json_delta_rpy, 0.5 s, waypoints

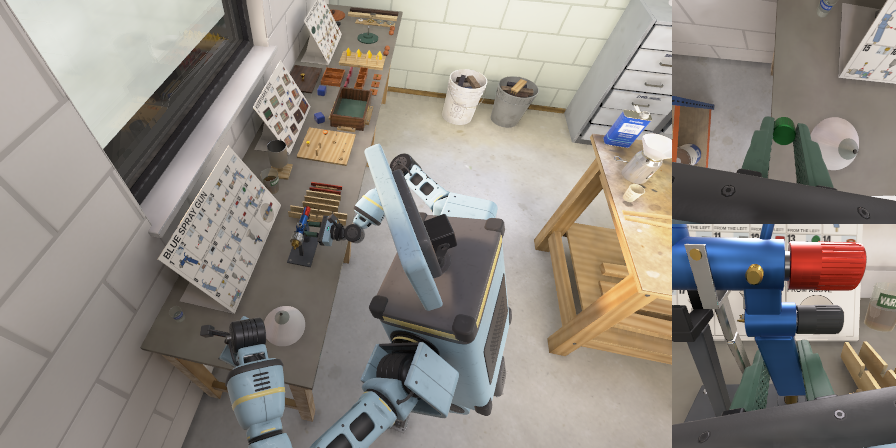R 594 -190 899, 96 20 -18, 24 -94 25, 28. L 490 360 1086, 43 0 -90, 9 -99 4, 21. Base. Camera 92 540 2079, 27 -54 -79, -89 -45 1

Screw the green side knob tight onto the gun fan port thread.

{"right": {"position": {"x": 1.2, "y": 0.7, "z": -4.5}, "rotation": {"roll": 0.4, "pitch": 0.0, "yaw": 0.0}, "grip": 0.00}, "left": {"position": {"x": -0.7, "y": 0.1, "z": 0.4}, "grip": 0.12}, "base": {"forward": 0.0, "left": 0.2, "turn_left": 0.0}}
